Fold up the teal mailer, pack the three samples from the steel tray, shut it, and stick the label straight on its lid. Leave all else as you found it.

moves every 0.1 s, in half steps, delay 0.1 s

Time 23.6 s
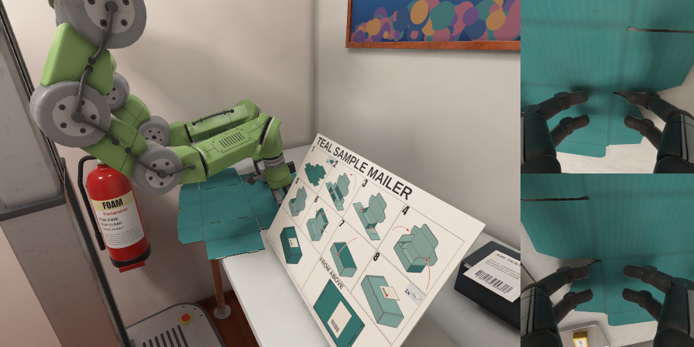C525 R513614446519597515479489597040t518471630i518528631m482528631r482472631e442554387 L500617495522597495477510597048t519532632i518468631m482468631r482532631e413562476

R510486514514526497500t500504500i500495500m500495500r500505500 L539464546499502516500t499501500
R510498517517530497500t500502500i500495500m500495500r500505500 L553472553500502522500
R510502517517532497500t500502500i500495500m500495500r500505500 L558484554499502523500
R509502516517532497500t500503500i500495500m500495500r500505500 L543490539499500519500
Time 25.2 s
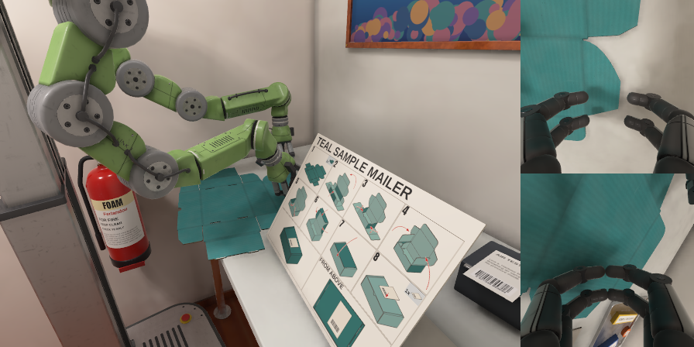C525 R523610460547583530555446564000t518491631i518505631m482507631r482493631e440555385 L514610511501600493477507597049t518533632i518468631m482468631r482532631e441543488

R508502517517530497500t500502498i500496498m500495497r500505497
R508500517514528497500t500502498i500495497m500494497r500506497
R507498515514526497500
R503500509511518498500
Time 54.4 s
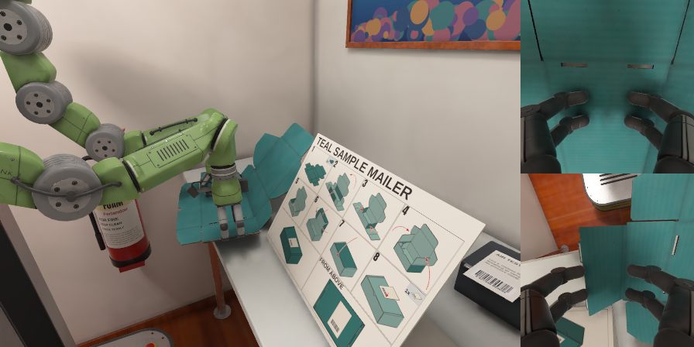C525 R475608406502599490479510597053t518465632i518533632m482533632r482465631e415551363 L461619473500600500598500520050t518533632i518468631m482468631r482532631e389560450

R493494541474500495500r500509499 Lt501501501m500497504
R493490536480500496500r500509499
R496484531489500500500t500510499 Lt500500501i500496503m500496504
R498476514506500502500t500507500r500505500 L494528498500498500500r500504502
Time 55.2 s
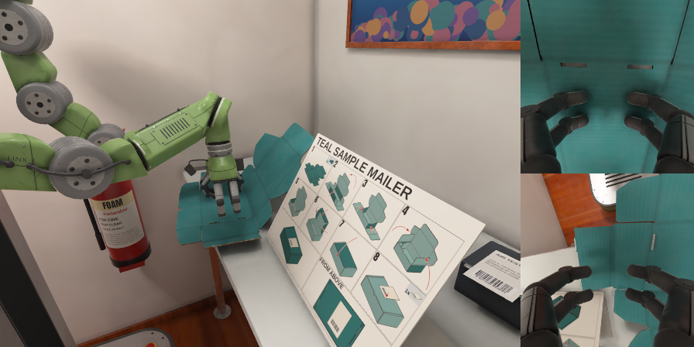C525 R474598413503599487479513597046t518471631i518533632m482533632r482471631e417545370 L461619473500600500598500521050t519533632i518467631m482467631r482532632e388560450

R503480497529500508500
R503486499522500505500
R502492501514500504500
Lr500505503
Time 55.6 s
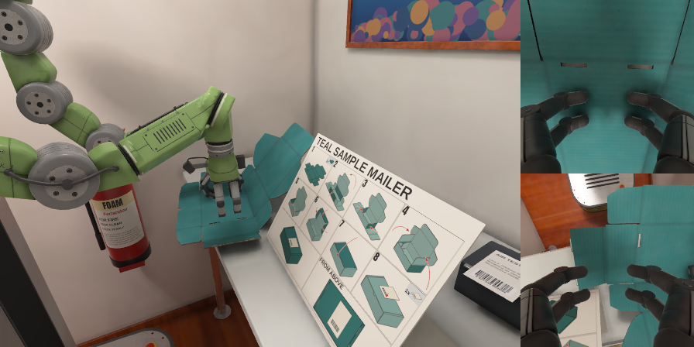C525 R474594412498600507479493598049t518468631i518533632m482533632r482468632e415545363 L461619473500600500598500521050t519533632i518467631m482467631r482532631e389560450

L493528497
R501502503500500500500
Lr500506503
hold
Lt500500501
hold
R504504502 Lt500499500
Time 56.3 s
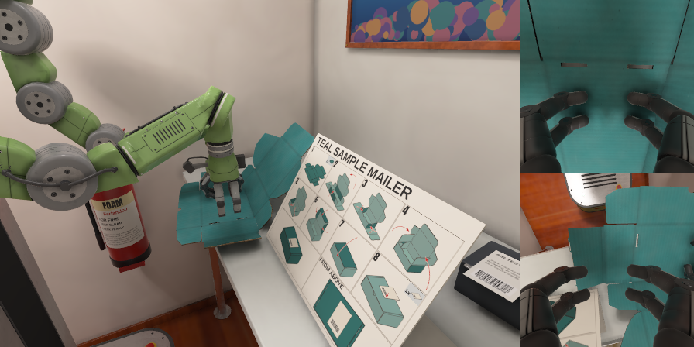C525 R474594412498600508479491597050t518468631i518533632m482533632r482468632e415545362 L461619473500600500598500521050t519533632i518467631m482467631r482532632e388560450

hold
Lm500496504
Li500496504
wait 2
L493518497
R503502503 L491504496
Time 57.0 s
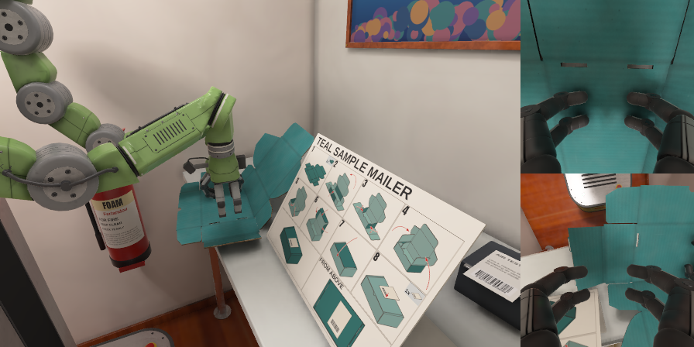C525 R474594412498600508479491597050t518468631i518533632m482533632r482468632e415545362 L461619473500600500598500521049t519532632i518467632m482467632r482533632e388560450

R503502514498500499500 L485484494501500498500i500495503r500506502
R500502530e514502519 L473464491501500492500m500496502
R498502556496500498500e524498536 L448460484503500482500i500500499m500500499r500498499
R498506580494500498500e533490555 L417474475505500474500i500503497m500503497r500495498e442510482
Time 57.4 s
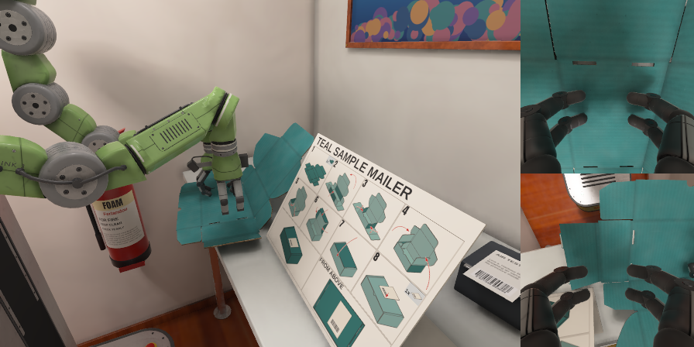C525 R475595417498600507479493598050t518468631i518533632m482533632r482468632e416546364 L458614472504600501598496521053t519532632i518463635m482464635r482538634e384560448

R500508598493500497500 L402484471506500470500m500503497r500495498
R503514606493500497500 L402488471508500466500i500502498
R503536595494500498500 L411488473506500470500t500501501i500501499m500501499
R503562575496500498500 L427490477504500476500
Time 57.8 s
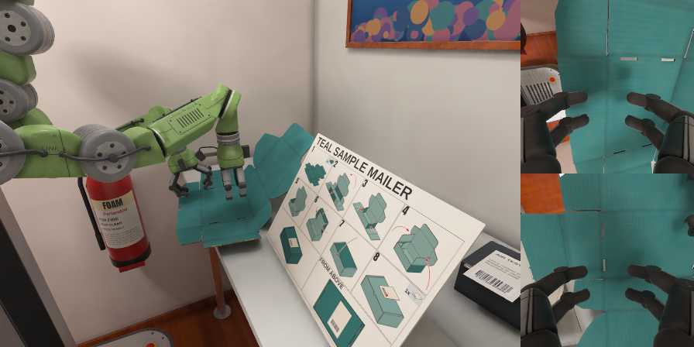C525 R476598438499600500479499598050t518468631i518533632m482533632r482468632e424542379 L438610466526596505594474520050t519532632i518467632m482467632r482533632e355564438

R501576548 L446492483503500482500t500500499
R500578526 L466494488503500488500t500500499
R499568508 L483498493
R500554500
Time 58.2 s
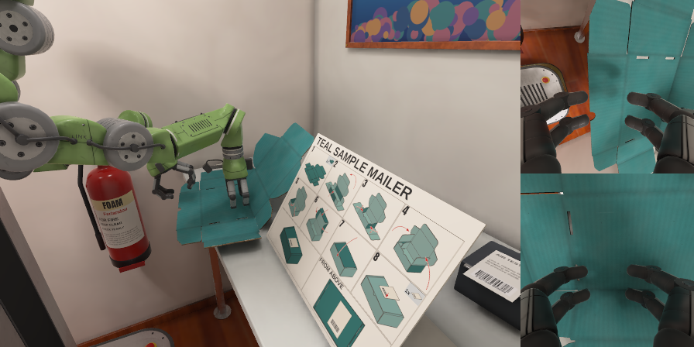C525 R476614448499600498479502598050t518468631i518533632m482533632r482468632e429542389 L429609464537593507591462519050t519533632i518467632m482467632r482533632e335560430

R501540498
R501530498 L499500497
R498522495i500500501
hold
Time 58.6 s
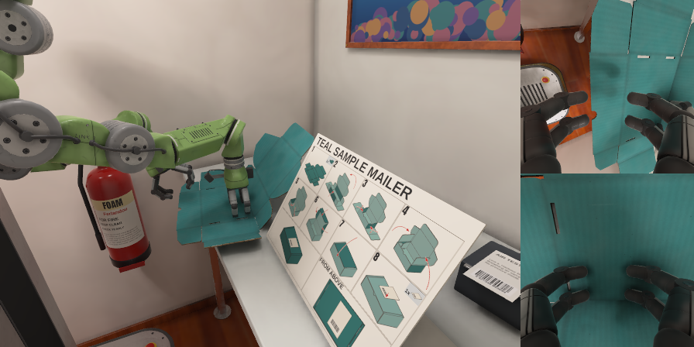C525 R476619448500600500479500598049t518468631i518532630m482532630r482467631e429543390 L428608463537593508590462519050t519533632i518467632m482467632r482533632e335560430

Rt500500501m500502502
Ri500501502
hold
Rr500500502
Rt500499502i500501503m500503503
L504502502
Rr500501503
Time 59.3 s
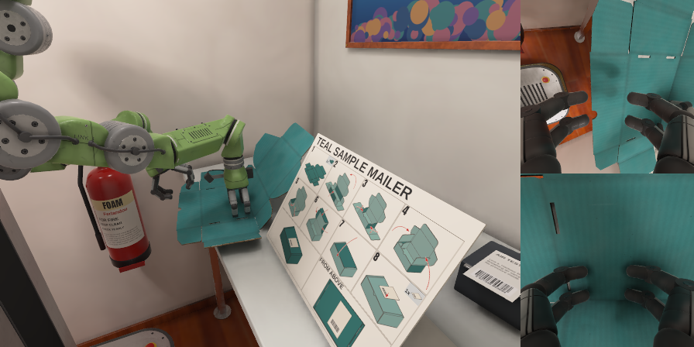C525 R476619448501600500479500598049t518468631i518532630m482532631r482467631e429543389 L428609463537593508591462519050t519533632i518467632m482467632r482533632e335560430

Ri500502503
Rm500504503
Rm500504502
Rm500505502 L503506499
L502520501501500498500
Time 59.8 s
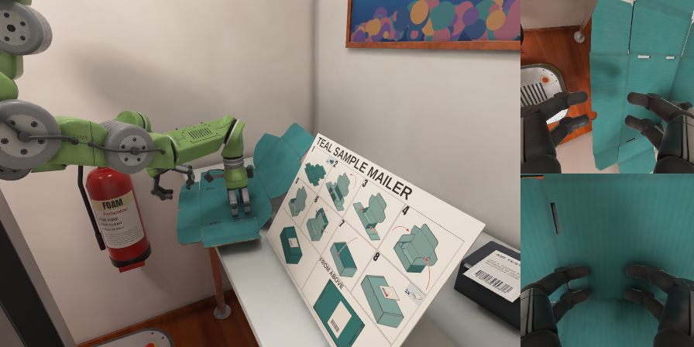C525 R476619448501600500479500598048t518468632i518532631m482532632r482467632e429543389 L429609463537593508590462519050t519533632i518467632m482467632r482533632e335560430

Rr500500502 L504538502502500496500
Rt500498502i500502503 L504554502502500494500
Rm500505502 L512552503502500494500
Ri500503503m500506502 L528534506
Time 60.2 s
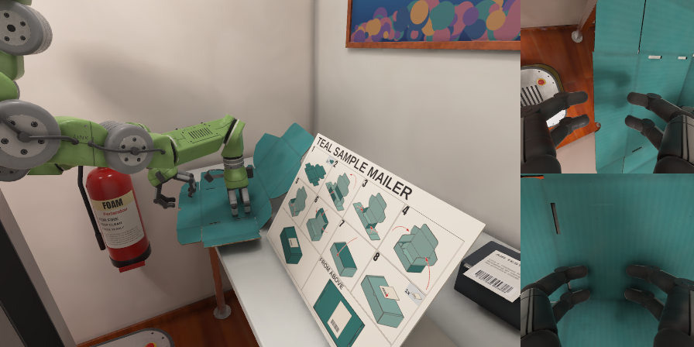C525 R476619448501600500479500598048t518468632i518532632m482532632r482467632e429543389 L429618464540591508589459519050t519533632i518467632m482467632r482533632e334560430

Rt500498501 L536510507
Ri500503502 L534488508498500504500
Rt500497501 L526472505498500506500
L520460504
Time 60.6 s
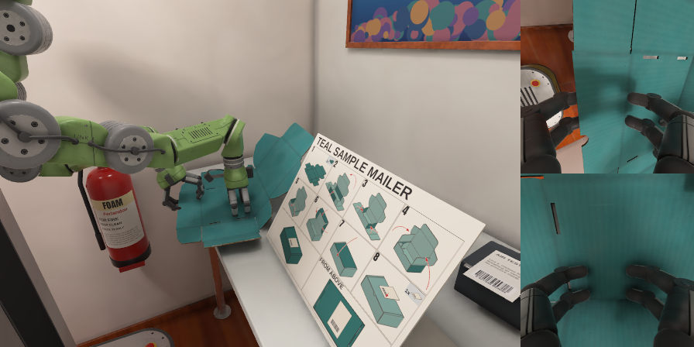C525 R476619448500600500479500598048t518468632i518532632m482533632r482467632e429543389 L436619465539592508590460519050t519533632i518467632m482467632r482533632e339562432

Ri500504502 L524452506501500503500
R496524494 L536446507500500504500
Ri500504503m500504501 L553450509498500510500i500504499m500504499
L569462512494500519500m500505498
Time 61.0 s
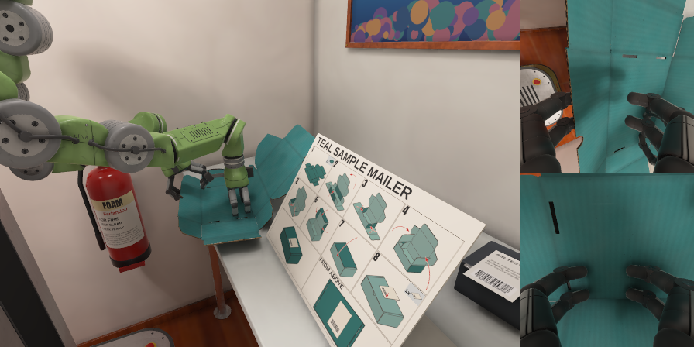C525 R477619449500600500480500598049t519467631i518532631m482534632r482467632e429543390 L441609466536593508591463519054t519533632i518463632m482463633r482533632e345563435

Rm500503501 L577482513493498525500i500506498m500506498
Rr500500501 L578502516494498528500i500507499m500507498
L566514513495500522500i500506499
Rm500502501 L548516510i500506499m500507499
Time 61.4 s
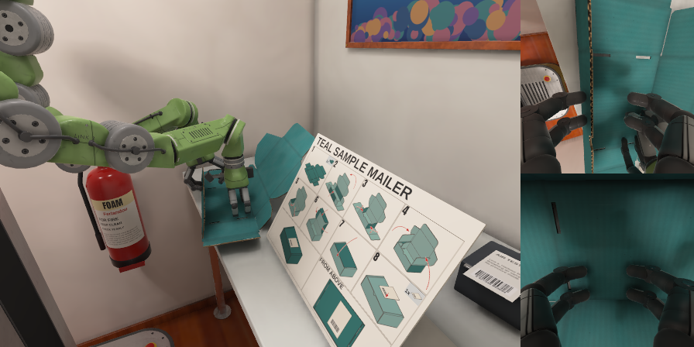C525 R477619449501600500480500598049t519467632i518532631m482534632r482467632e429543390 L455607469519598505596480520051t519533632i518466632m482465631r482533632e369563443

Ri500504503 L524508504499500502500
Rm500501502 L500496500m500506499
Ri500505503 L478482495
L460470492i500502500
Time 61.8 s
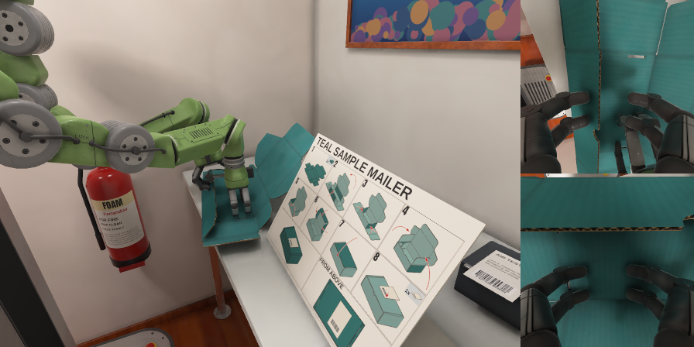C525 R477619449500600500480500598050t519467632i518532631m482534632r482467631e429543390 L458608470517599504596483520047t519533632i518470631m482469631r482533632e376562445

Re498504499 L451464488499500502500i500501500e463504489
Rt499499502m500500502 L441468486499500506500i500499501m500502500
L444476489i500498501m500501500
L460482492498500506500i500497501m500499501
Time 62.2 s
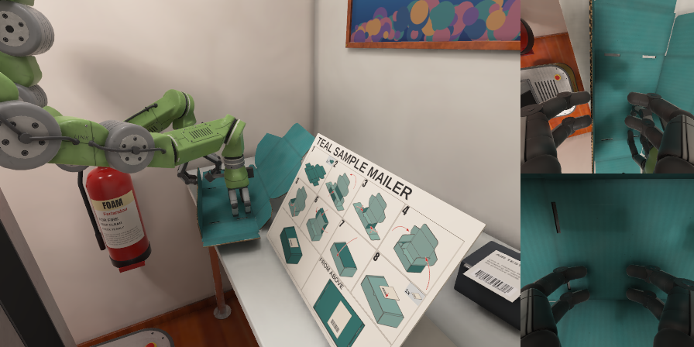C525 R477619449500600501480499598049t518467632i518532632m482534632r482467631e429543389 L446601467515599504597484520047t519533632i518471631m482471631r482533632e368562443

L478492495m500497501
Rm500499501 L494498499i500498500m500496501
hold
L500500500
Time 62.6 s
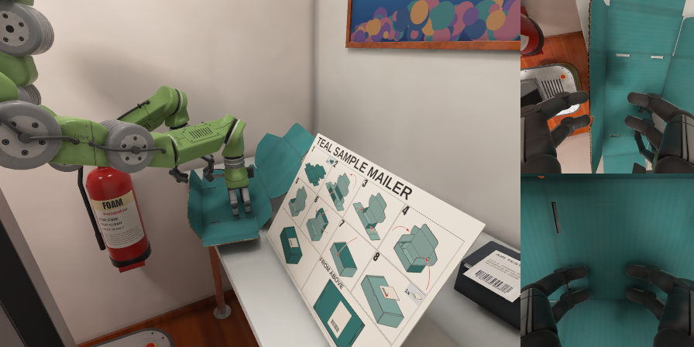C525 R477619449500600501480500598049t518467632i518532632m482534632r482467632e429543390 L442599466514599503597486520049t519533632i518468632m482469632r482533632e365561442

Rt500499502
R494518493 L501500503500498500500
R493510497497500501500i500506503m500498501 L501500509499494502500
R482498501498502499500t501498501i500506502 L499498517499486502500
R464486502499502497500r500500501 L497494527499476502500
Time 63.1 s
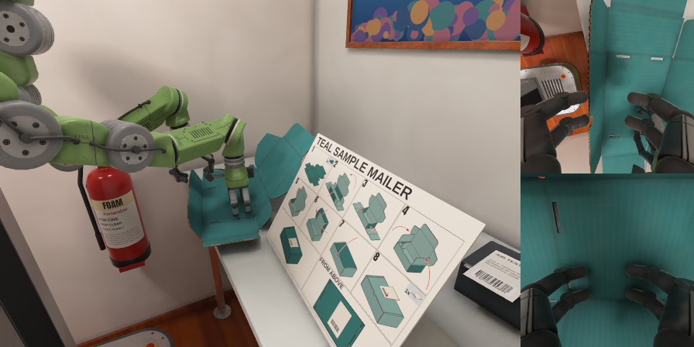C525 R477619449500600500480500598050t518467632i518533632m482534632r482467632e429543390 L442599467513599503597487522050t519533632i518467632m482467632r482533632e365561442

R448484499501502494500t501500500r500500499 L492492534498470504500
R440492494503502493500t500501499i500498499m500500499 L491490537496466505500
R450510490502500494500i500495498 L492492540496464505500
R476524494 L495492541498464504500
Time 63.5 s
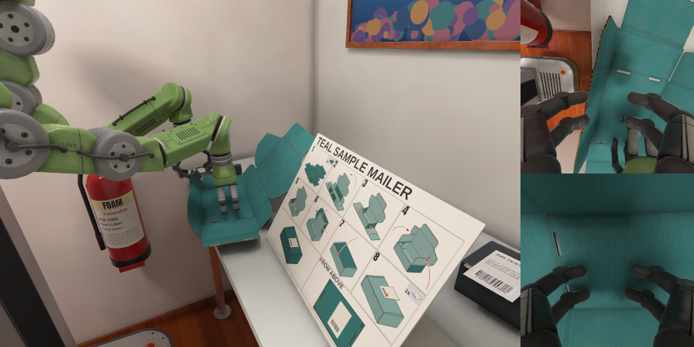C525 R467617449504600501481500598055t519466633i518538634m482532633r482467632e421546385 L441598475510600503590490543050t519533632i518467632m482467632r482533632e368559444

R494528498 L500492541498464504500
R501528498 L498494540498464506500
R500530496t500501501 L497494542498464506500
R501530494m500501500 L496492544498464506500
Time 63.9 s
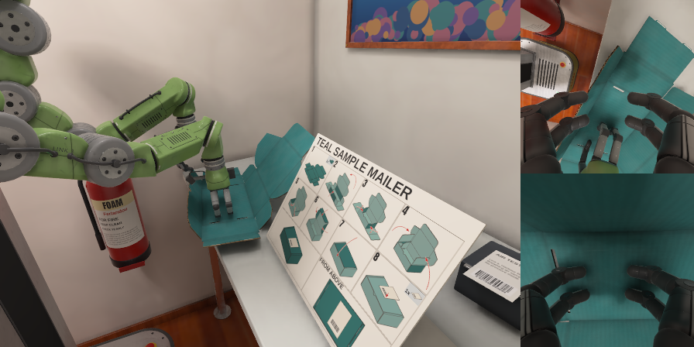C525 R464619449505600501481500598051t519466630i518533630m482532631r482467631e420547384 L440596484506600502575494566050t519533632i518467632m482467632r482533632e373556447

Rt500502503i500500503 L498494545498464506500
L500494546498464504500
Rt500503504i500500504r500501502 L503498545497464503500
Rm500501501 L507504544497464503500
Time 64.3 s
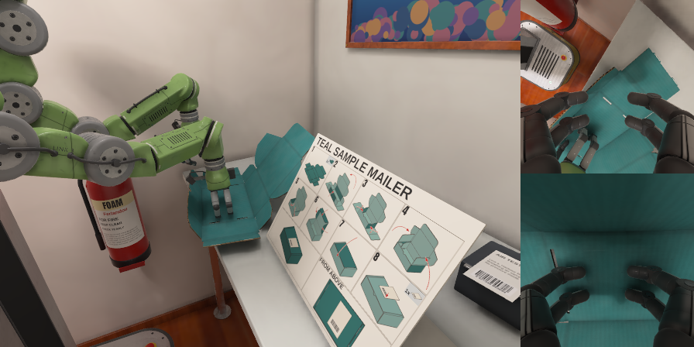C525 R464619449504600501480499598051t519466630i518533629m482532631r482467631e420547385 L439594493502600501555498584050t519533632i518467632m482467632r482533632e377553451

Rt499503504i500500504m500502501 L515512546497464503500
Rt499503504i500500504 L522522546497464503500
Rt499503504i500499504m500501501 L526528546497464501500
L530530548497464501500
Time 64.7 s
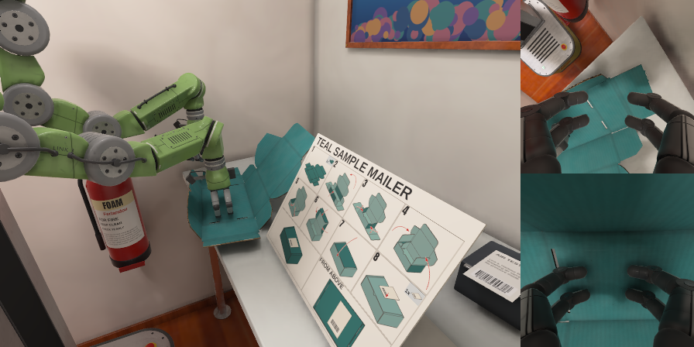C525 R464619449504600501481500598050t518467630i518533630m482533631r482468631e420547385 L441597503500600498530502595050t519533632i518467632m482467632r482533632e383551458

Rt500502504i500500505 L532532546497464501500
Rt500502504r500500501 L532534546498462499500
L529534543498464499500
R499532493499502497500 L528530540498468499500
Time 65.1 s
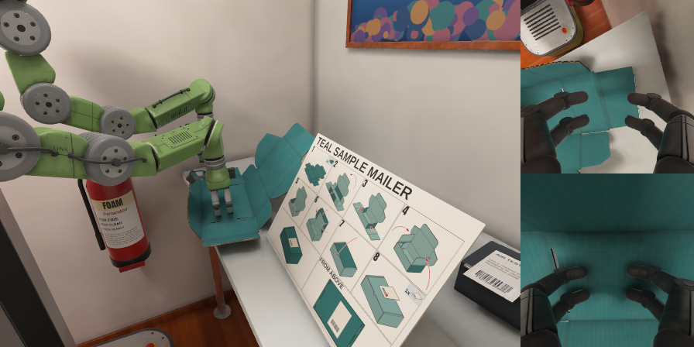C525 R464619449504600501480500598049t518468631i518533631m482533632r482467632e420547385 L447603513500600495502505600050t519533632i518467632m482467632r482533632e391549466

Rt500502505 L523524534498474499500
L517518522498482499500
Rm500499499 L510510513501490498500
L507504505
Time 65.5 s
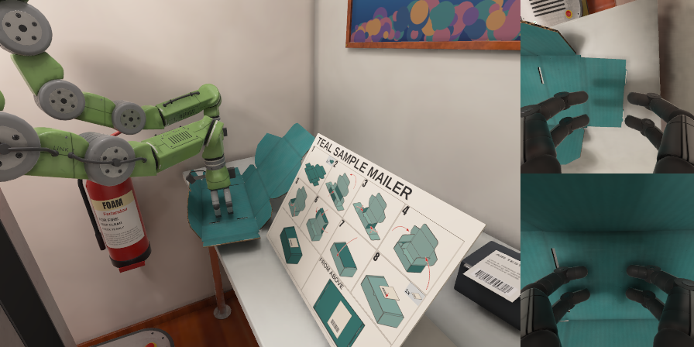C525 R464619449504600501480500598049t518468632i518533631m482533632r482467632e420547385 L452609520501600492483508598050t519533632i518467632m482467632r482533632e396547472

Rt500501504
Rr500500499
hold
hold
Ri500501504
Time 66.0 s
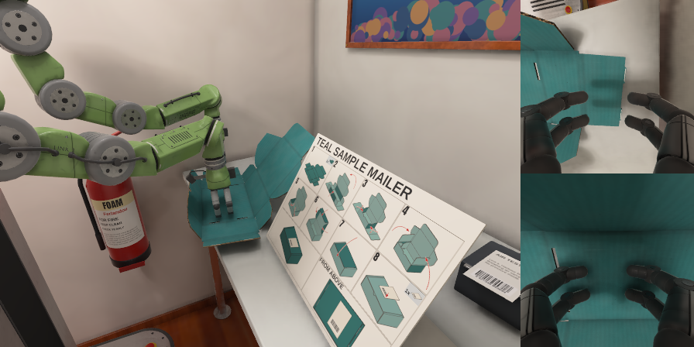C525 R464619449504600501480500598049t518468632i518533631m482532631r482468632e420547385 L452609520502600493481507598050t519533632i518467632m482467632r482533632e396547472

hold
L502504501
hold
Rt500500504
Ri500502504
L504502502
L505512504499500502500
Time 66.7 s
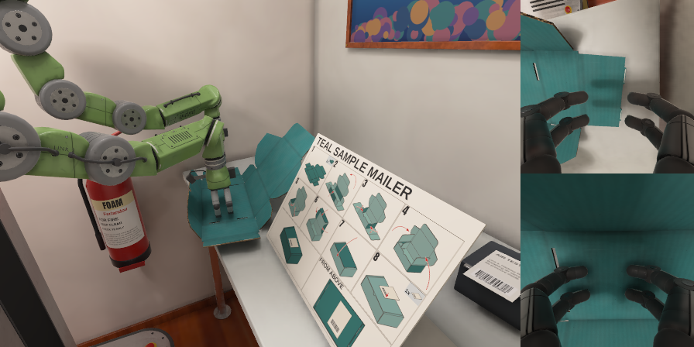C525 R464619449504600501480500598049t518468632i518533631m482532631r482468632e420547385 L452609520502600493481507598050t519533632i518467632m482467632r482533632e396547472

L506524507
L504536506
L502542501
L502536501
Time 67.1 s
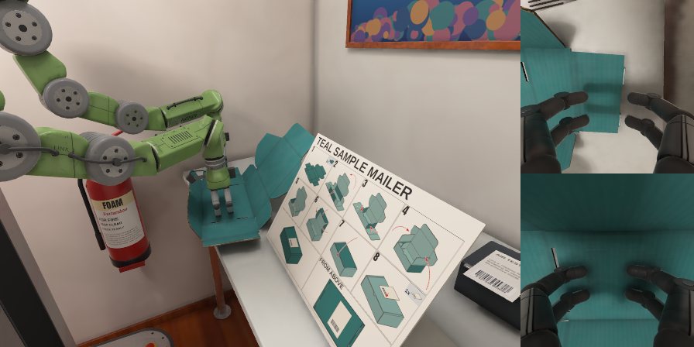C525 R464619449504600501480500598049t518468632i518533631m482532631r482468632e420547385 L453615521501600493481507598050t519533632i518467632m482467632r482533632e397547474

L502528501
L502516501
hold
Ri500503504
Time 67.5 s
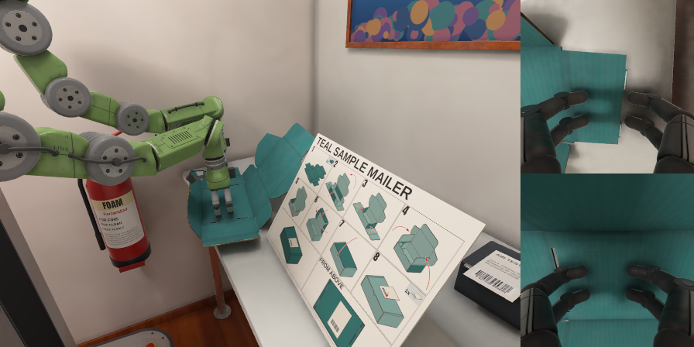C525 R464619449504600501480500598049t518468632i518533631m482532631r482468632e420547385 L453619522501600493481507598050t519533632i518467632m482467632r482533631e397548474

Rt500499503 L503504499
hold
L502504494
R499532493t500499504i500503505 L504504491
Ri500504505 L504502486497500501500
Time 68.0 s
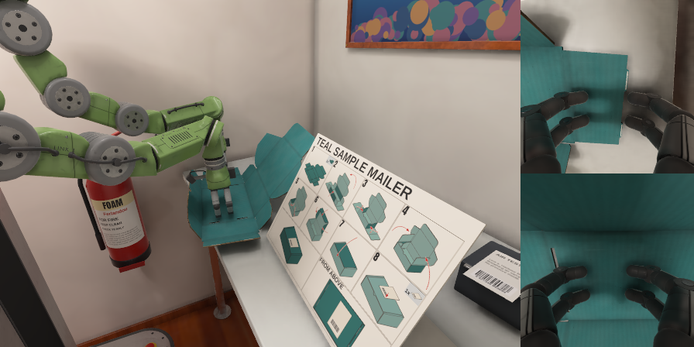C525 R464619449504600501480500598049t518467631i518532631m482532631r482468632e420547385 L453619521501600493481507598050t519533632i518467632m482467632r482533631e397549473

L504502485496500500500r500499501
L504504485
R499532493t500500504 L506504487
Ri500505505 L505502489494502499500t500497500
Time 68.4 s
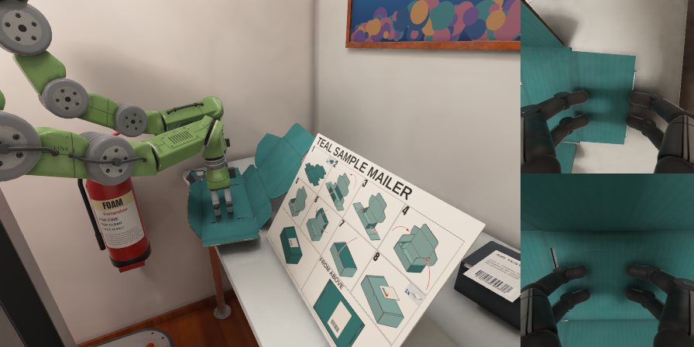C525 R464619449504600501480500598049t518467631i518532631m482532631r482468632e420547385 L453619519501600492481508598052t519536632i518467632m482467632r482535632e396549472

L504498491490502498500t500495500r500496500
L503494493492500499500t500494499r500495499
Ri500506505 L503490493491500501500t500493498r500494499
L503484493491500501500t500492497r500493498
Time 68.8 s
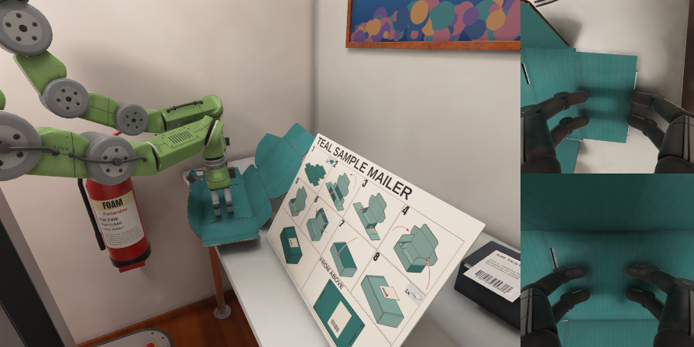C525 R464619449504600501480500598049t519467631i518532631m482532631r482468632e420547385 L453617518502599488482513597054t519537633i518467632m482467632r482537633e396548473

Rt500501503 L504480491492500499500t500491497r500492498
Ri500507505 L506478485498500499500t500491497r500492498
L507478479507500503500t500490497r500492498
Rt500502503 L507480473517500505500r500491498
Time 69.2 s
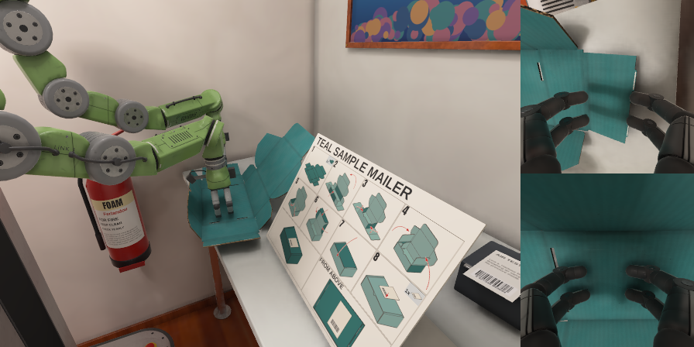C525 R464619449504600501480500598049t519467631i518532631m482532631r482468632e420547385 L453612518502599486482514597053t519536632i518467632m482467632r482535632e397547474

Ri500508505 L509486469528500506500t500490497
L508492466534500508500t500490497r500491498
L508496466534500508500t500490497
L509500465530500506500r500492499
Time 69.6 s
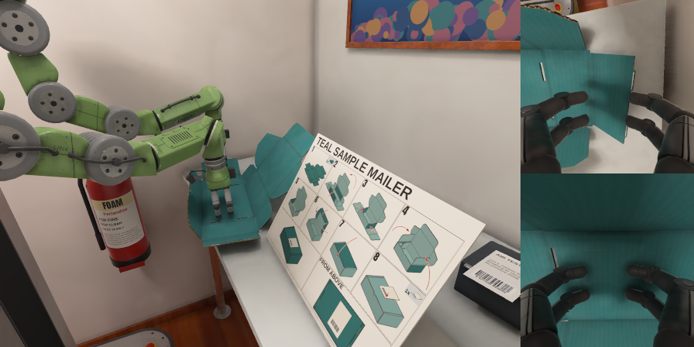C525 R464619449504600501480500598049t519467631i518532631m482532631r482468632e420547385 L454607514498600509481490598050t519534631i518467632m482467632r482533631e394550465

L509502465526500505500t499491498
Ri500508506 L508496466519500506500
L507488473509500504500t500493500
L505478489494500499500t500499501r500496501
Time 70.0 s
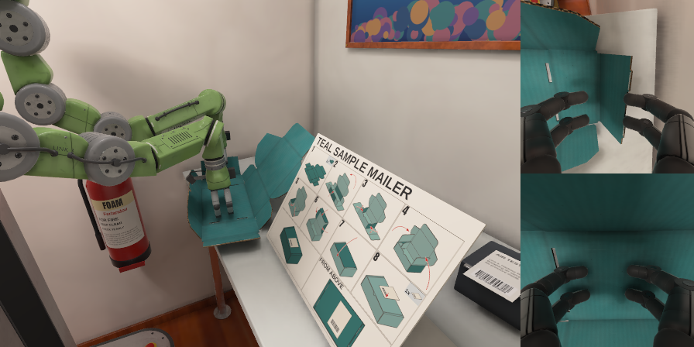C525 R464619449504600502480499598049t519468631i518533631m482532631r482468632e420547385 L455604508494596528482472594043t518526629i518467632m482467632r482530631e391553456

L504466506480500496500t501506502r500502501
L502468512471500496500t500507502r500505501
L502474510466500494500t500506501r500506501
Ri500507506 L501480509466500494500
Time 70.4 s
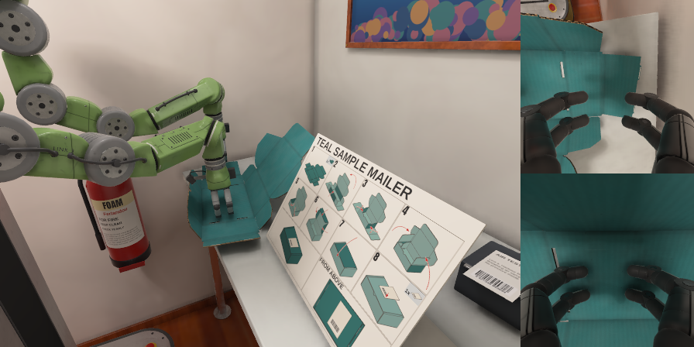C525 R464619449504600502480499598049t519468631i518533631m482532631r482468632e420547385 L455598507497599513481487597047t518531631i518467632m482467632r482530631e393549459

Rt500500503 L501482507467500495500
L502486505476500496500r500501500
L502492505486500498500
L501498503
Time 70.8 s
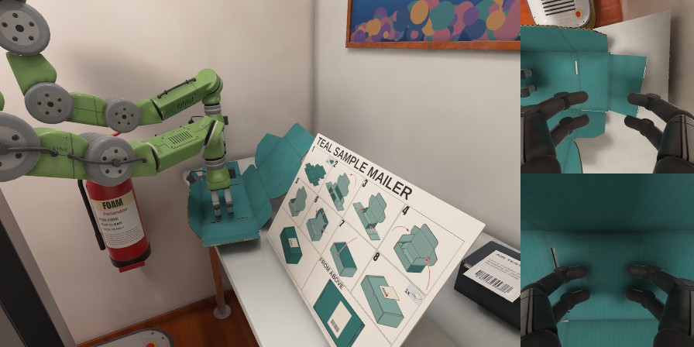C525 R464619449504600502480499598049t519468631i518533631m482532631r482468632e420547385 L455594508501600493481507598049t518533631i518467632m482467632r482532632e395543466

L502500501
hold
Ri500508506
Rt499500502
L500502500500496500500
L498504499500490500500
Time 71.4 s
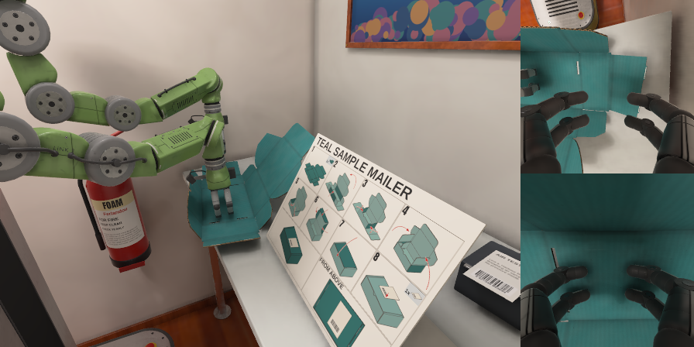C525 R464619449504600502480499598049t518468631i518533631m482532631r482468632e420547385 L455594508501600491481509598049t518533631i518467632m482467632r482533632e395543467

L492504499499480502500
Rt500500503i500509506 L488504497501472503500
L485506496501466503500
L485506496501462503500
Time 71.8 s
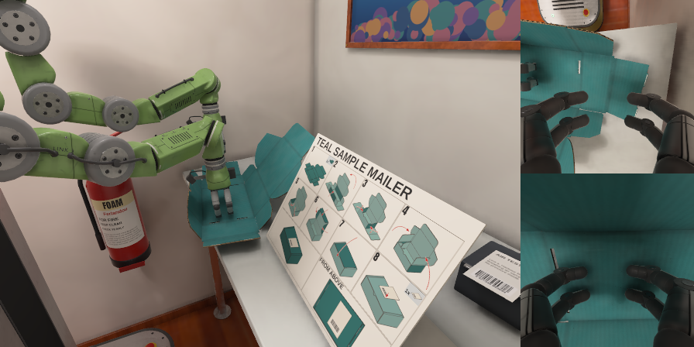C525 R464619449504600502480499598049t518468631i518532631m482532631r482468631e420547384 L453594508502600492468508594049t518533631i518467632m482467632r482533632e393543466

L485506496501462503500
Ri500510506 L486506496501462503500
L486506496501462503500
Rt501500503 L486506496501464503500
